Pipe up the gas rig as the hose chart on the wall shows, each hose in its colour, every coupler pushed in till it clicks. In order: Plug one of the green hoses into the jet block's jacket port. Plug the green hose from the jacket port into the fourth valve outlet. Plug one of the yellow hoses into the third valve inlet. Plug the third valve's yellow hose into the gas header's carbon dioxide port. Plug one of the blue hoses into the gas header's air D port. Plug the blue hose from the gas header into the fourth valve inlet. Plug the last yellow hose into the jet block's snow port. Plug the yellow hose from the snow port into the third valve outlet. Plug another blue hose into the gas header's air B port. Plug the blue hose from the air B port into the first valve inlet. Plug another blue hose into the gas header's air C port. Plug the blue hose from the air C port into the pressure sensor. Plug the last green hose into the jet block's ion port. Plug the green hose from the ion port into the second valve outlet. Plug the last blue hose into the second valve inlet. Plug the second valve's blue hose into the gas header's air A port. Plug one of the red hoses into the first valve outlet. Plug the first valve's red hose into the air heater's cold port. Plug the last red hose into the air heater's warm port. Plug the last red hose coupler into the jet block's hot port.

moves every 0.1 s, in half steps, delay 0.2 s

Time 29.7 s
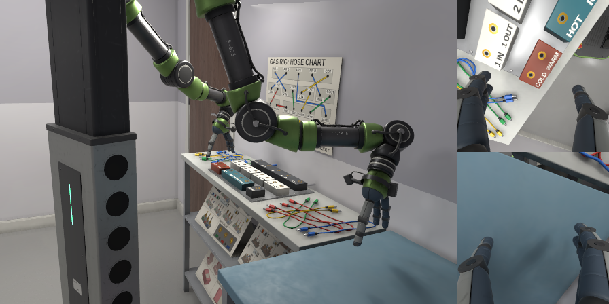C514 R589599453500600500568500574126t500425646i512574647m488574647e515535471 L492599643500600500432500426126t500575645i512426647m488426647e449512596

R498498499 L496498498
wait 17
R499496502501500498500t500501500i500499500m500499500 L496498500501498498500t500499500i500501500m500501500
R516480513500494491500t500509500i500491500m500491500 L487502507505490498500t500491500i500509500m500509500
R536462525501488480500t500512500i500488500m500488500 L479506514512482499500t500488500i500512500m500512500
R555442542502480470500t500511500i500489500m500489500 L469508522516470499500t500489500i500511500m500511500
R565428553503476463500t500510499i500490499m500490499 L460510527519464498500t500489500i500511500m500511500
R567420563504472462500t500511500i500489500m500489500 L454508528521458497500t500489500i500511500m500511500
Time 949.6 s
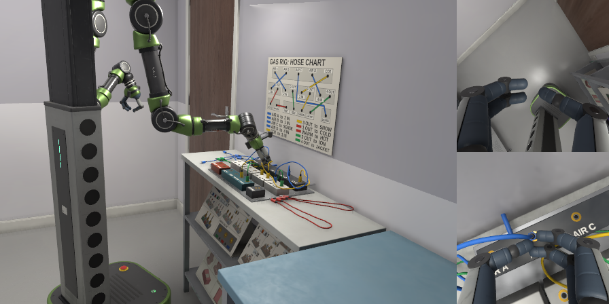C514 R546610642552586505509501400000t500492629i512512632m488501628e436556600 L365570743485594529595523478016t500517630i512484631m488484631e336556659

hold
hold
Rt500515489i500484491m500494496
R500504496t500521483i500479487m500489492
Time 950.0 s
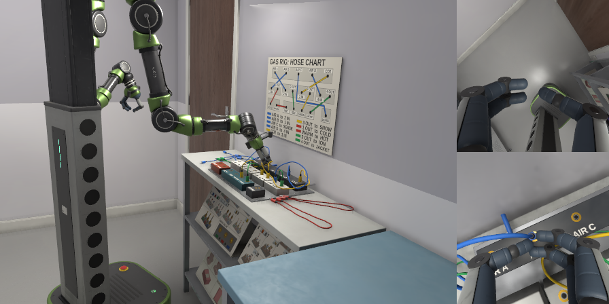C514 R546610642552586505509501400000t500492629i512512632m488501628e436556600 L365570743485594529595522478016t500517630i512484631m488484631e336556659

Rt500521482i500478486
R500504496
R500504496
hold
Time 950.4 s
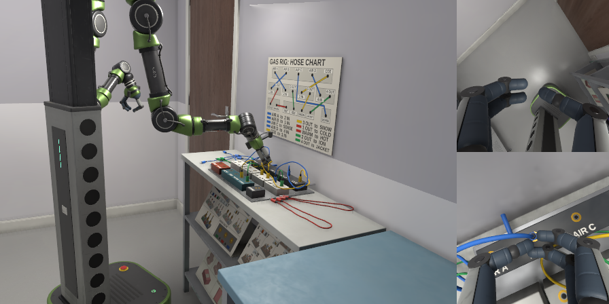C514 R546610642552586505509501400000t500493628i512513632m488498627e436556600 L365570743485594529595522478016t500517630i512484631m488484631e336556659

hold
R500506496
R499508497
hold
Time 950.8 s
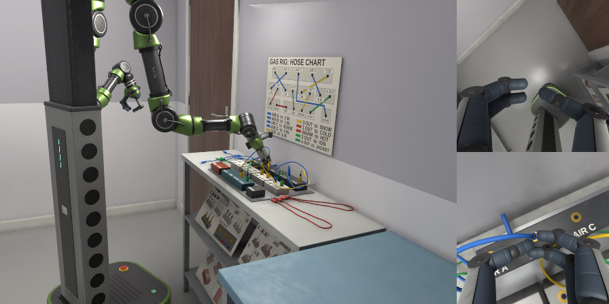C514 R546610642552585505509501400000t500493628i512513632m488498627e436556600 L365570743485594529595522478016t500517630i512484631m488484631e336556659

R499508497
hold
hold
R501510498
R501512498
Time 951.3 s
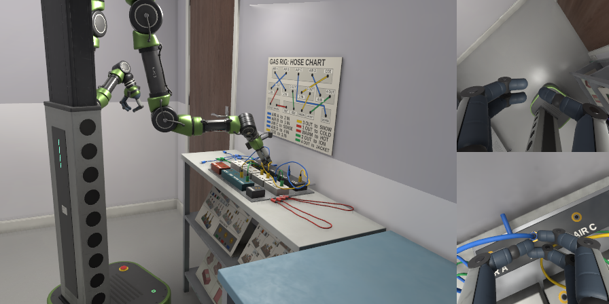C514 R546611642552585505509501400000t500493628i512513632m488498627e436556600 L365570743485594529595522478016t500517630i512484631m488484631e336556659

hold
hold
hold
R499512497
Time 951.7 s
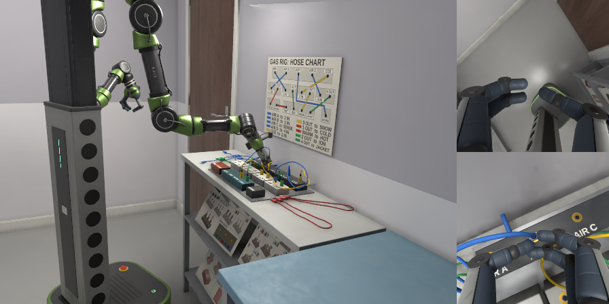C514 R546611643552585505509501400000t500493627i512514632m488498626e436556600 L365570743485594529595522478016t500517630i512484631m488484631e336556659

R499514497
R499516497
hold
hold
hold
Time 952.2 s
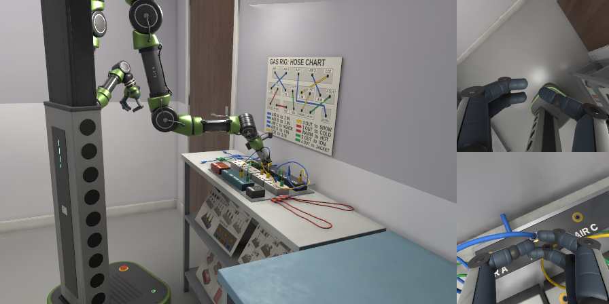C514 R546611643552585505509501400000t500494627i512514632m488498626e436556601 L365570743485594529595522478016t500517630i512484631m488484631e336556659

R499516497
R499518497
hold
hold
hold
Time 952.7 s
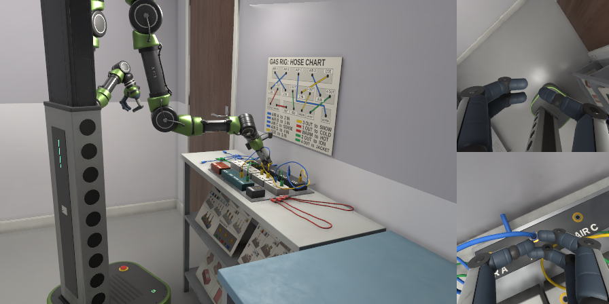C514 R546611643552585505509501400000t500494627i512514632m488498626e436556601 L365570743485594529595522478016t500517630i512484631m488484631e336556659

R497510496t500517488i500479488m500495496
R498504495t500514491i500481490m500496498
R498502495t500513492i500482491m500497498
R498500495498500504500t500512493i500483492m500498499
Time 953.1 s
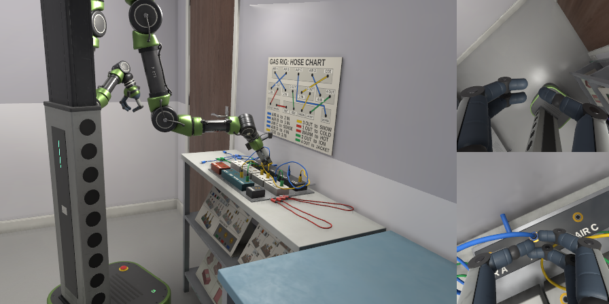C514 R546611643552585505509501400000t500494627i512514632m488498626e436556600 L365570743485594529595522478016t500517630i512484631m488484631e336556659

R498500495493502510500t500511493i500484492m500499499
R498500495488502519500
R500502496482500527500t500511494i500485493
R500502496480500530500i500486493m500499499
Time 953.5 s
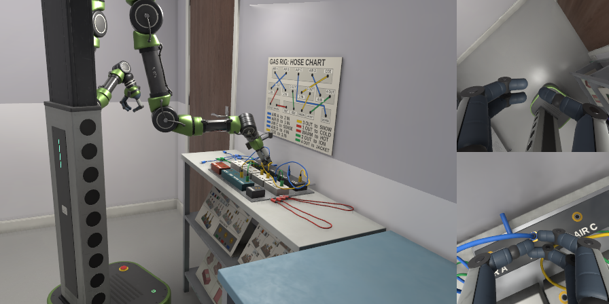C514 R546611642551586504509500400000t500493628i512513632m488499627e436556601 L365570743485594529595523478016t500517630i512484631m488484631e336556659

R500502496482500527500t500510494
R498502495486500522500
R498504495491500513500
hold
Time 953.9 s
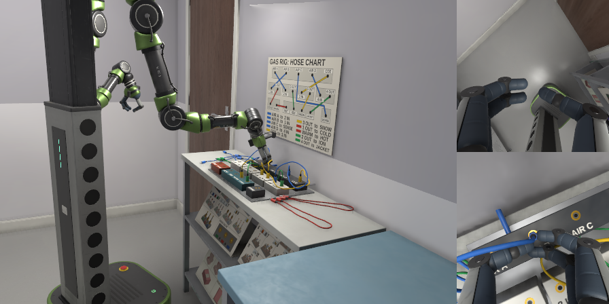C514 R546611642536593495509491401000t500493628i512513632m488499627e445554604 L365570743485594529595522478016t500517630i512484631m488484631e336556659

Rt500507496i500490495
hold
Rm500496499
hold
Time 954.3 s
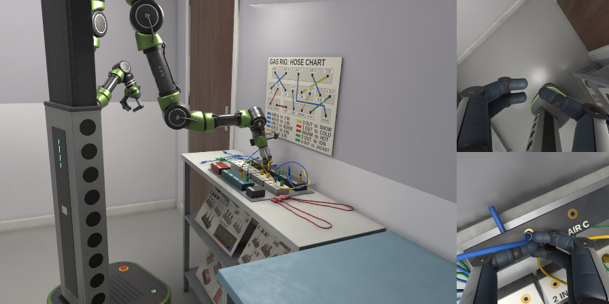C514 R546611641532594492509488401000t500498626i512507629m488501627e447553604 L365570743485594530595523478016t500517630i512484631m488484631e336556659

R500498504
hold
R501500507t500511492i500487493m500491495
R501504512t500515487i500483490m500487492
R503504513t500515486i500483489
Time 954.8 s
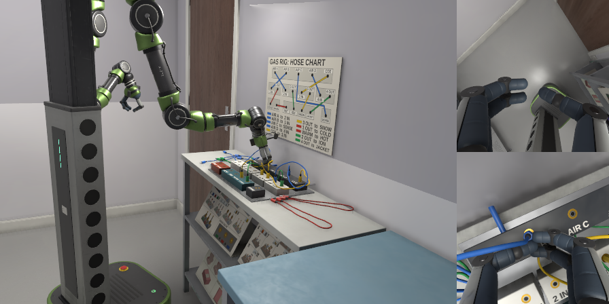C514 R546611641532594492509488401000t500498626i512507630m488502628e447553604 L365570743485594530595523478016t500517630i512484631m488484631e336556659

R501504512t500513488i500482489m500487492
hold
hold
R497498505t500512490m500489493
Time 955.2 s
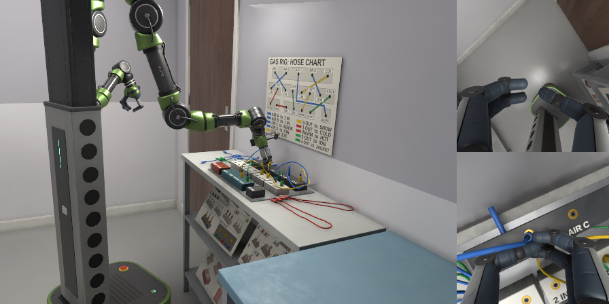C514 R546612641532594492509488401000t500502624i512507629m488499626e447553604 L365570743485594530595523478016t500517630i512484631m488484631e336556659

R495494502t500505495i500488494m500496497
R494492499t500491502i500501499m500508502
R493492501t500481505i500509501m500516504
R493492501502500496500t500481506i500511502m500517504
R493492501505500491500t500485505i500511501
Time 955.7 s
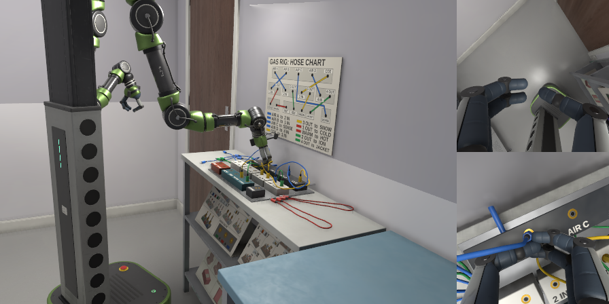C514 R545611641532594492509488401000t500501624i512507629m488500627e446553604 L365570743484594529595523478016t500517630i512484631m488484631e336556659

R492492498510500485500i500506501
R491492495516500477500i500501500
R489492495520500470500
R489492495522500466500
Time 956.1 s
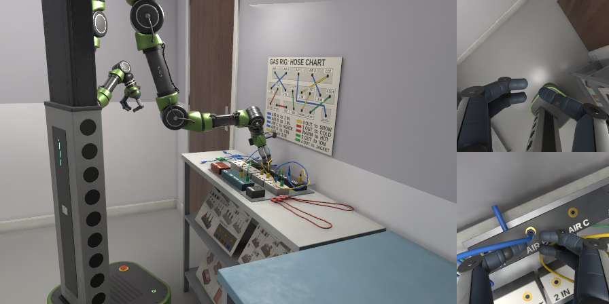C514 R545610641537593495509491401018t500482629i512518631m488516631e442555603 L365570743485594529595523478016t500517630i512484631m488484631e336556659

R489492495523500464500
R488494494523500464500
R488494492524500463500
R491496491524500463500
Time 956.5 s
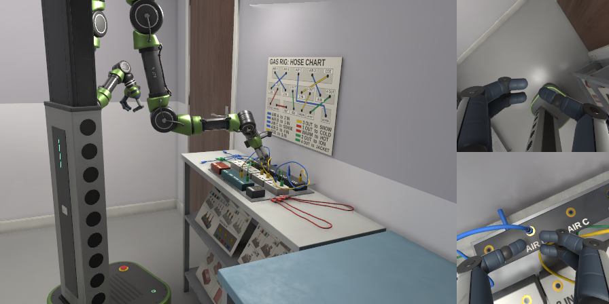C514 R544609641551586505508500400018t500482629i512517630m488517631e433556600 L365570743485594529595523478016t500517630i512484631m488484631e336556659

R492496494522500466500
R494498495519500472500
R496500495512500481500
hold
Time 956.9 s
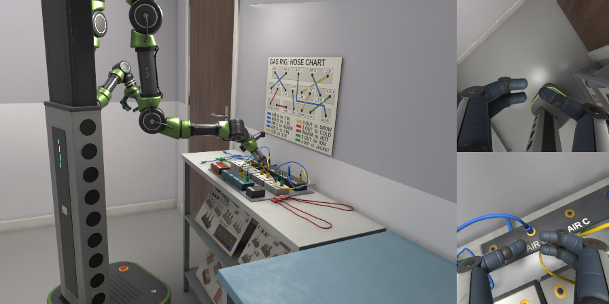C514 R543608640567573515510512401018t500482629i512517630m488517631e423557597 L365570743485594529595523478016t500517630i512484631m488484631e336556659

R496500498503500495500
hold
hold
hold
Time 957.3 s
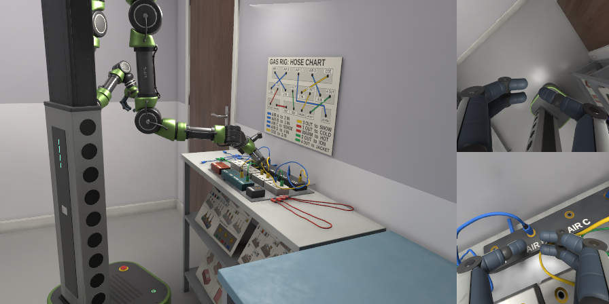C514 R542608640573566519511516402018t500482629i512517630m488517631e420557597 L365570743485594529595523478016t500517630i512484631m488484631e336556659

R520494510498500513500t500502499i500499499m500499499
R537490519494500520500t500507497i500495498m500495498
R540490518494500520500t500503499i500498499m500498499
Rt500507496i500494498m500494498
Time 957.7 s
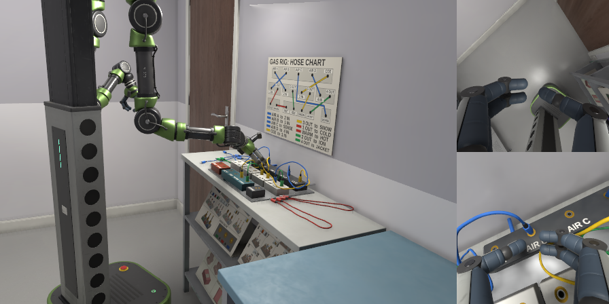C514 R544608641571568519511516402017t500483629i512517630m488516630e424557597 L365570743485594529595522478016t500517630i512484631m488484631e336556659

Rt500498502i500501501m500501501
hold
hold
Ri500501501
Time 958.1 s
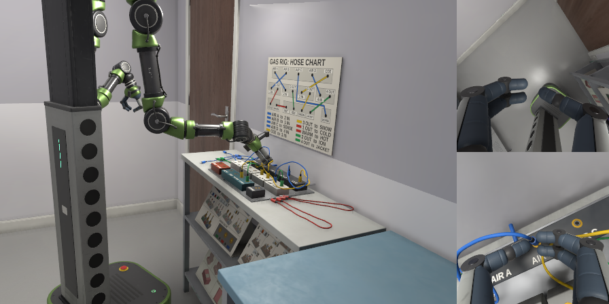C514 R548608642566573517509515402007t500488627i512513629m488512629e429557598 L365570743484594529595523478016t500517630i512484631m488484631e336556659

hold
hold
hold
hold
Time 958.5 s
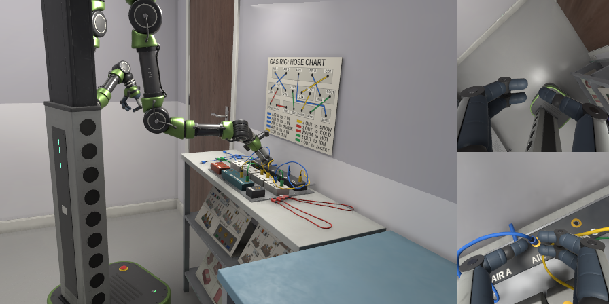C514 R548607642566573517509515402013t500484630i512515630m488515630e429557598 L365570743485594529595523478016t500517630i512484631m488484631e336556659

Rt500505500i500495500m500495500
R498498499
Rt500505500i500495500
Rt500505500i500495500m500495500
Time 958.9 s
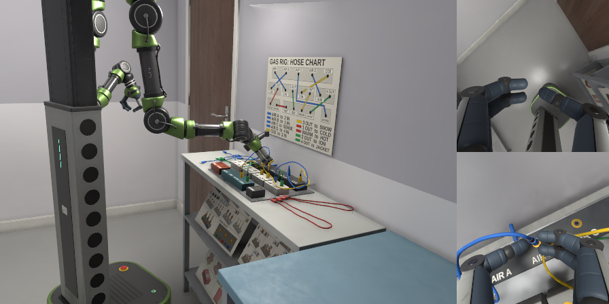C514 R548607642566573517509515402010t500486630i512513631m488513630e429557598 L365570743485594529595523478016t500517630i512484631m488484631e336556659

Rt500505500i500495500m500495500
Rt500500499i500495500m500495500
Rt500499500i500500499m500495500
R498500499i500501499m500495500
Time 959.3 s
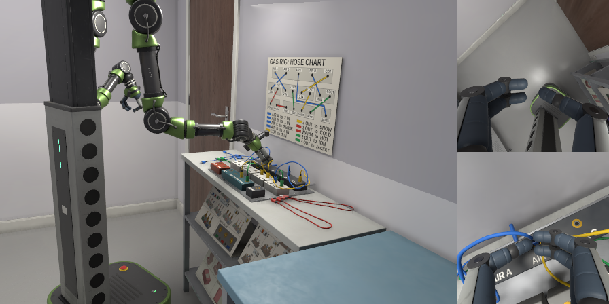C514 R548607643566573517509515402000t500491630i512509631m488507630e429557598 L365570743485594529595523478016t500517630i512484631m488484631e336556659

Rm500495500
Rt500503498i500497499m500499499
Rt500504498i500496499m500499499
hold
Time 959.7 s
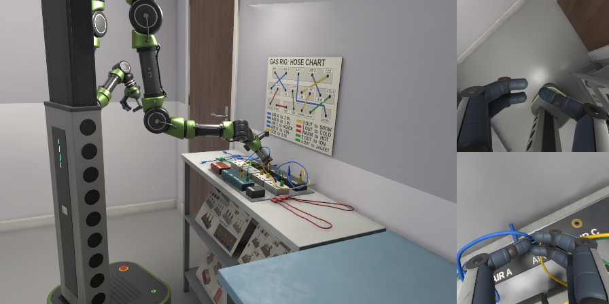C514 R548607643566573517509515402000t500490630i512509630m488502631e429557598 L365570743485594529595523478016t500517630i512484631m488484631e336556659

Ri500496498m500499499
Rt500504498
Ri500495498m500498499
Rt500505497m500498499
Ri500494497m500498498
Rt500506496m500497498
Rt500507496i500493497
Ri500493496
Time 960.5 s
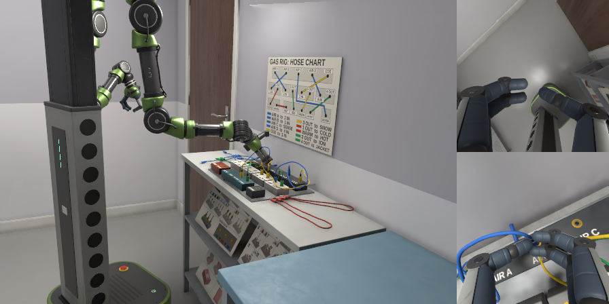C514 R548607643566573517509515402000t500491629i512508631m488501629e429557598 L365570743485594529595523478016t500517630i512484631m488484631e336556659

R498500499t500508495m500497498
R499504497i500492496
R499506497t500508495
Rt500509494i500491495m500496498
hold
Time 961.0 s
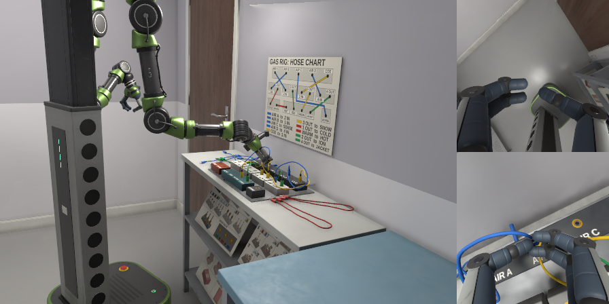C514 R548607643566573517509515402000t500492628i512508631m488501628e429557598 L365570743485594529595523478016t500517630i512484631m488484631e336556659

Rt500510494i500490495
R499506497i500490494m500496497
hold
Rt500511493i500489494m500495497
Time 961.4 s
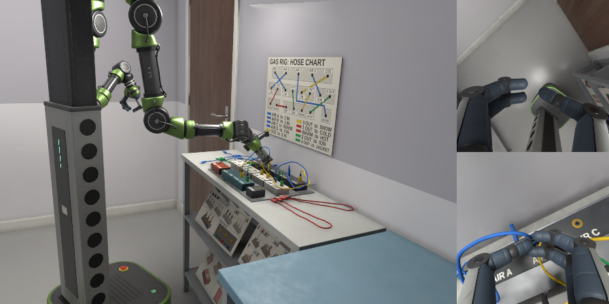C514 R548607643566573517509515402000t500492628i512508631m488500628e429557598 L365570743485594529595522478016t500517630i512484631m488484631e336556659

R499508497
R498512495t500512492i500488493m500495497
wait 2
Rt500513491i500487492m500494496
hold
